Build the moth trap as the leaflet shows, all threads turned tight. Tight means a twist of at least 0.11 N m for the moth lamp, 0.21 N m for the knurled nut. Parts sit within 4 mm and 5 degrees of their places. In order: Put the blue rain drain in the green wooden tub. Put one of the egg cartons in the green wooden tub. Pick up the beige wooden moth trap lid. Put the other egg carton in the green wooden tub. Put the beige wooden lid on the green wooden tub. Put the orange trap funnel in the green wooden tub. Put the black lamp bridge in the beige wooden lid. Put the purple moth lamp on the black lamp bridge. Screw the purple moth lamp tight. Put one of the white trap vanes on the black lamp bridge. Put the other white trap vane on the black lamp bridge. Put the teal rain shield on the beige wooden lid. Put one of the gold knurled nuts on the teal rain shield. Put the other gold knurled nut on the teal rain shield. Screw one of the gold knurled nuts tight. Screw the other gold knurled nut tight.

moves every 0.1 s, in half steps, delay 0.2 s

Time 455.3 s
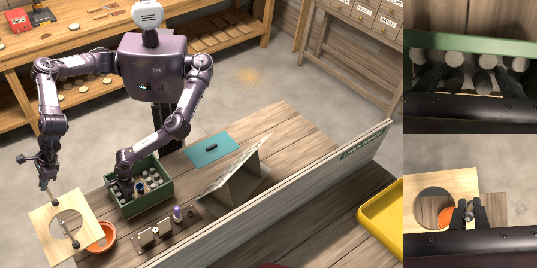C546 R347776444466591476443500582012e348702530 L403870493487599492444499583085e474759511

L504418501
L503408503
L501402502
L506400501500500500497
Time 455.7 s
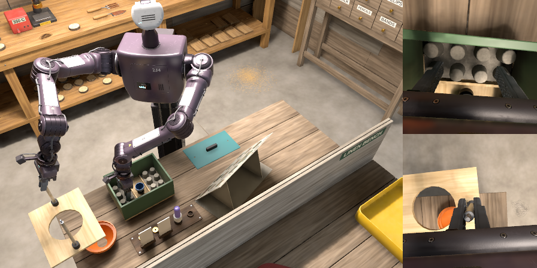C546 R347776444466591476443500582012e348702530 L403853493486599492444499583085e479751506

L525406500498496501500
L546414494493492504500
L566422489490488508500
L577428487488486509500
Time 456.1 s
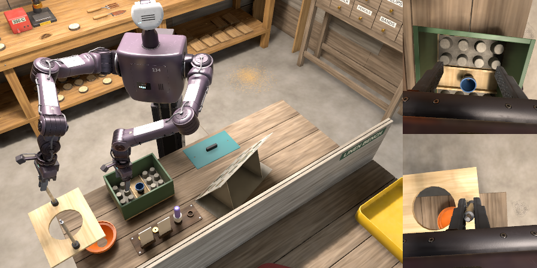C546 R346776444466591476443500582012e348702530 L406835492486598489443500582085e484742503

L579430488488484509497
R505496505496498499500 L576428489488484509500
R520504519496484499500 L578430490488484507497
R539512534497466497500 L578430490488484506500
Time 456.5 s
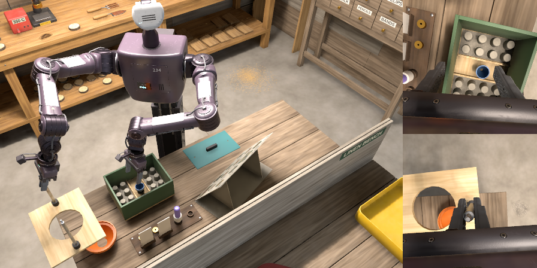C546 R347776444466591476443500582012e348702530 L423819489480596479434503575079e505734500

R558518549499452498500 L578428490488484506497
R569520555499444498500 L581428488489486504500e579456531
R575524558499440498500 L583430489489486502497e570442535
R575524558499438498500 L581430488491484502500e566440542
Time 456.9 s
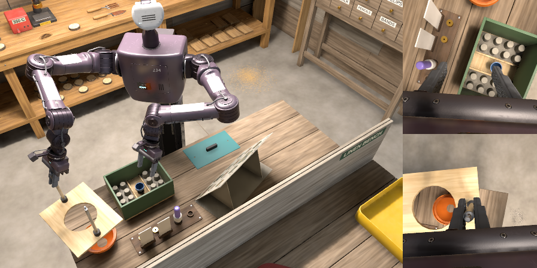C546 R356780451474591467422500563012e340702536 L439804486479592467425506566073e524726504

R574526560499440498500 L579430488491484502497e562442549
R574528562499440498500 L581430488492484500500e561456553
R574524562499440498500 L578430490494484501497e557462556
R573526564499440498500 L572438490494486501500e547470554
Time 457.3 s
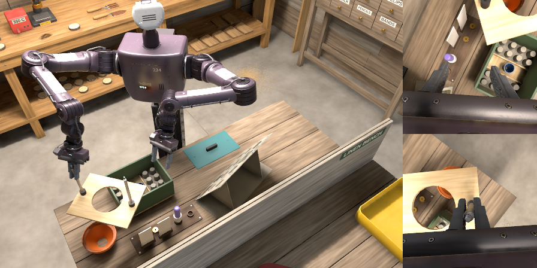C546 R372787464491590458402500521012e331704546 L457788482481589458418509556067e540714513

R573528564499438496500 L559450493494488499497e537478544
R571528564501440496500 L542464495496492499500e523484532
R564532558501446496500 L521480497498496500497
R556538550500454498500
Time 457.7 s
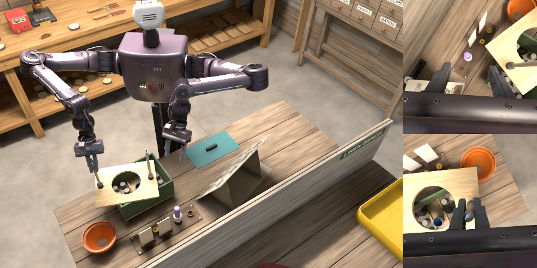C546 R388793477511590458403500474012e326708552 L471776480485587453413511547061e552707526

R535544533500470498500 L500500502500500498497
R516544518503486497500e501530488 L500500502
R504526509e500526492 L500498502500500500497
Re501512494
